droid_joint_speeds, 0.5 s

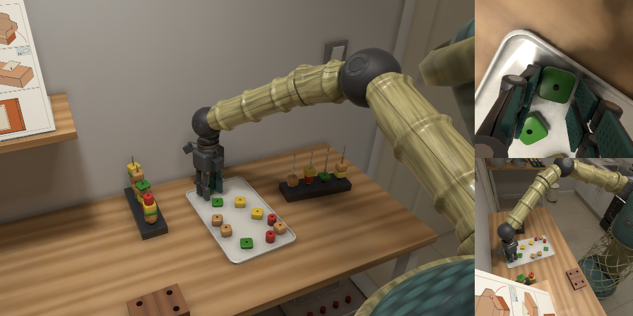R joints 107 17 37 65 -49 -58 13, 945 -182 28, 0 0 -100, 25 -97 0, 40. Torso joints 680. Base. Camera 30 260 814, 72 -42 -55, -50 -86 1

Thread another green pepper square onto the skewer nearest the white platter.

[-0.01, 0.00, 0.00, -0.01, 0.00, 0.00, 0.00, 0.64, 0.000, 0.000, 0.000, 0.000]
